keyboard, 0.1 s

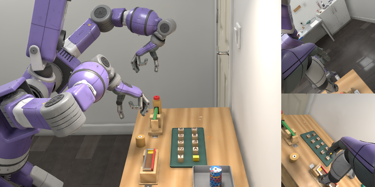R -74 593 1218, 0 100 0, 97 0 24, 60, tips 15 9 125, 24 84 125, 6 84 125, -10 40 66. L -16 568 1611, 0 100 0, 98 0 -22, 70, tips 15 -4 124, 24 -89 125, 6 -89 125, -10 -40 66. Base. Camera 796, -3 39 92, 100 8 0

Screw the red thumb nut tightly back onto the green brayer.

esc
